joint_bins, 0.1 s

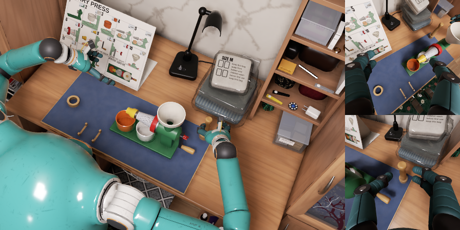R joints 20 81 -5 116 77 -38 94, 533 -325 173, 68 40 -61, 51 -86 0, 42, tips 0 -30 146, 12 29 146, -12 29 147. L joints 66 52 -16 133 65 -93 128, 478 103 296, 54 -45 -71, -58 -81 8, 118, tips 0 68 145, 12 -67 147, -12 -67 147. Torso joints 436. Base. Camera -270 -451 1442, 51 18 -84, 45 -89 8

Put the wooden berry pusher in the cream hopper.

128 128 128 128 128 128 128 84 128 128 128 128 128 128 128 128 128 112 137 142 131 127 134 124 240 128 128 128 128 128 128 128 128 128 128 128 128 128
